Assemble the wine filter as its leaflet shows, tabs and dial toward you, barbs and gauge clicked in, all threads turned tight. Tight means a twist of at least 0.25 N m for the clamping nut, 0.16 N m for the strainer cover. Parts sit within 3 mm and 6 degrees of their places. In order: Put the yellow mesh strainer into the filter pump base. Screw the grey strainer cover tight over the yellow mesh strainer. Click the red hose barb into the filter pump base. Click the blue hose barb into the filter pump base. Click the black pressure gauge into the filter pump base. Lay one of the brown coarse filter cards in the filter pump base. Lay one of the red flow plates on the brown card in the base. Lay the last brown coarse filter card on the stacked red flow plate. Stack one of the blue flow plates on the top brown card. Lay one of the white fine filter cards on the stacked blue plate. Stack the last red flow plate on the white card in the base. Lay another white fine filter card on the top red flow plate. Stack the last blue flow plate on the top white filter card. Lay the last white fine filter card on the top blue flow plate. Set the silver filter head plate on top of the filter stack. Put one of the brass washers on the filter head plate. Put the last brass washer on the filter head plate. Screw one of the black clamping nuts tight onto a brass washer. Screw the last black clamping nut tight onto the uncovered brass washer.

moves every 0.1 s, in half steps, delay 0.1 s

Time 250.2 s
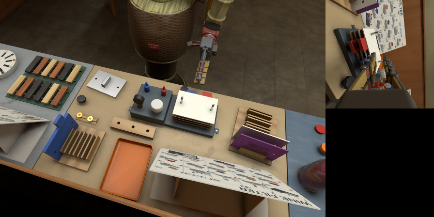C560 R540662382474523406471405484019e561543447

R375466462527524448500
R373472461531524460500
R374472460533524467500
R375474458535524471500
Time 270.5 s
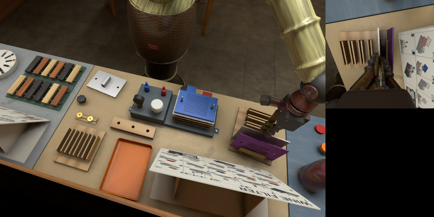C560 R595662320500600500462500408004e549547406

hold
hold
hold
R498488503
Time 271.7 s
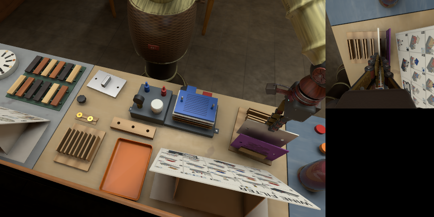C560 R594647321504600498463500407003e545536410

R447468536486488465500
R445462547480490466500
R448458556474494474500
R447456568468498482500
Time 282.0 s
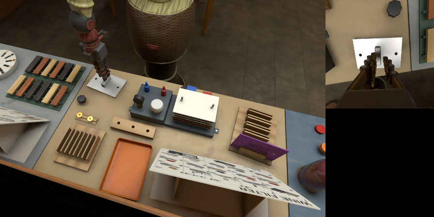C560 R435677400500600500409500541019e459511435

hold
hold
hold
hold
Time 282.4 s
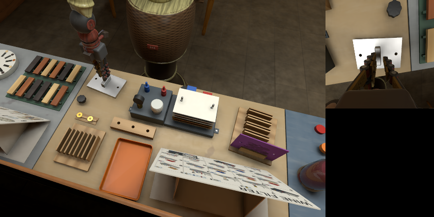C560 R435677400500600500409500541019e459512435

hold
R504496501
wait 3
R502502501500500500517
R503504500
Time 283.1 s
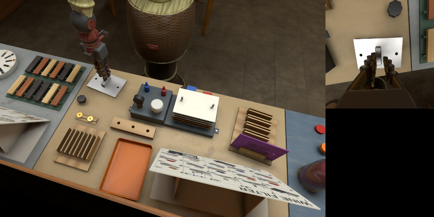C560 R436677400500600500409500541019e459511435

R503506500
R503506500
R503514500
R503520500
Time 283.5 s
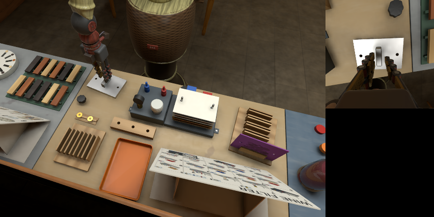C560 R436679400500600500409500541033e459513434

R504530501
R503532502
R502522501
hold
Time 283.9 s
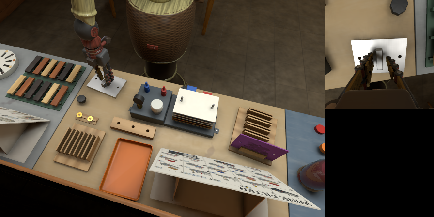C560 R436685400500600500409500541036e457517430

hold
hold
hold
hold
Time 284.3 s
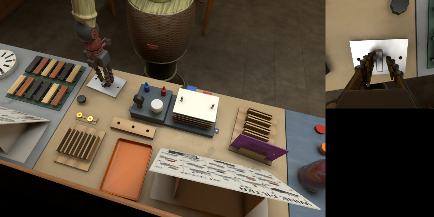C560 R436686399500600500409500541036e456518430

R502496501500500500464
hold
hold
R500498503
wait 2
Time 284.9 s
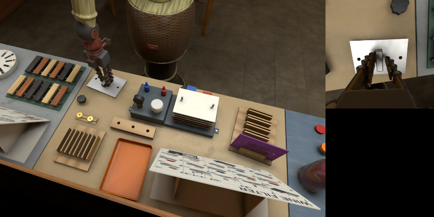C560 R436686399500600500409500541027e456518430

hold
hold
hold
hold
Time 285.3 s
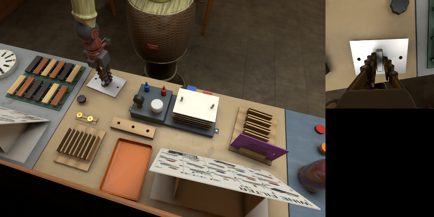C560 R436686400500600500409500541018e456518430

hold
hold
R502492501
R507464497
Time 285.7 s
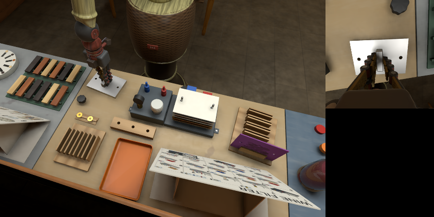C560 R436686400500600500409500541017e456518430

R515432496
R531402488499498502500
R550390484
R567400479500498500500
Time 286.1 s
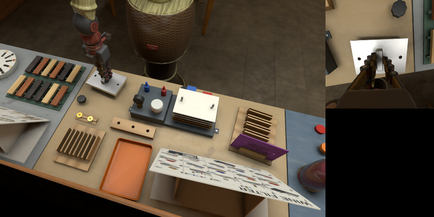C560 R439676398500600500409500541019e462510435

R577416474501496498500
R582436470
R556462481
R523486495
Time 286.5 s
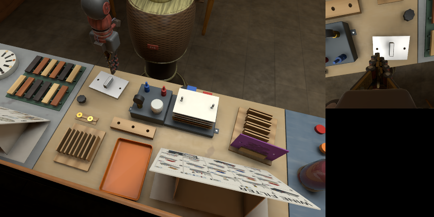C560 R453658393499600500408499539000e476499443

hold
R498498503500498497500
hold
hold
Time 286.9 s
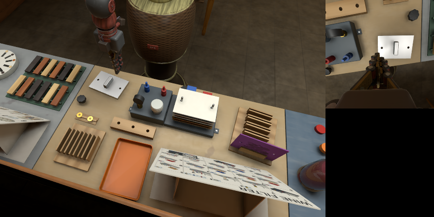C560 R456657392500600500408500538000e478498444

R491504506500502500536
R481514509
R469526512500502500500
R462534515500502500500
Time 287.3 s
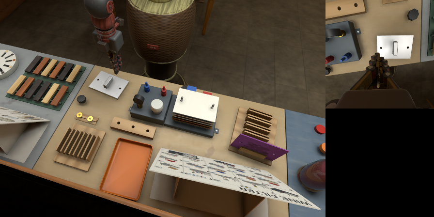C560 R454658393500600500408500539000e477499443

R456540520
R453540521499502502500
R456536518
R461528514499502502500
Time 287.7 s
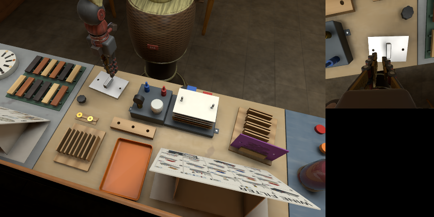C560 R446666396501600501408500540018e469504439

R470522511
R479518509499502502500
R488520506
R497524505
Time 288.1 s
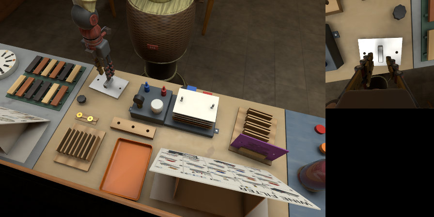C560 R439672398500600500409500541036e464508437

R499522502
R500516500
R502508501
hold
